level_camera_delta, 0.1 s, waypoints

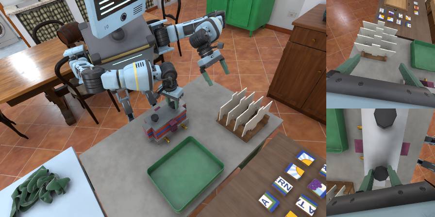R -45 670 631, 0 100 0, -82 0 58, 38. L 193 579 698, 40 76 -52, -79 -1 -61, 110. Base. Camera 810, -11 73 67, 99 14 0

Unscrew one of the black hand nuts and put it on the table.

R500501500499472499490 L500501501500500500500 B500500500
